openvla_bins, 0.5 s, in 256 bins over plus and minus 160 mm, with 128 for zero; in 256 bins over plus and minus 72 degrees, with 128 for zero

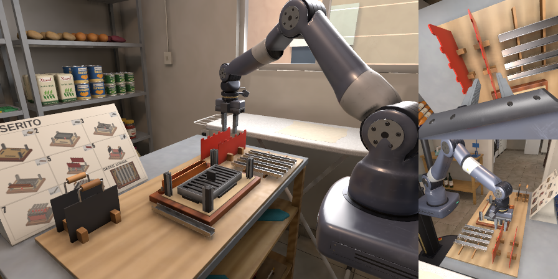R 82 -42 1035, 1 95 32, 81 18 -55, 38. Base. Camera 427, -1 -95 -31

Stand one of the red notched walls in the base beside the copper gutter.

140 122 143 128 128 128 89 128 128 128
